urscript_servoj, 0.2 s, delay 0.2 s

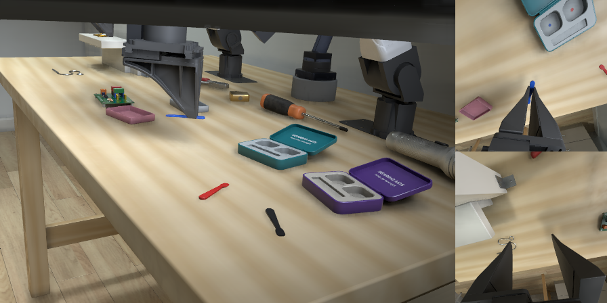R joints 1 24 76 80 91 1, 397 -296 117, 1 -2 -100, 0 100 -2, 75. L joints 9 26 88 64 90 -22, 408 261 53, 3 -1 -100, 51 86 0, 7. Camera 663 854 201, -44 -84 -31, -89 45 6
servoj([0.0173, 0.4203, 1.3276, 1.3876, 1.5873, 0.0139]) # right
rq_move(0) # right
servoj([0.1539, 0.4498, 1.5371, 1.1249, 1.5630, -0.3830]) # left
rq_move(230) # left

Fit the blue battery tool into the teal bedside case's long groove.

servoj([0.0991, 0.3238, 1.6783, 1.1225, 1.5563, -0.7201]) # left
rq_move(236) # left
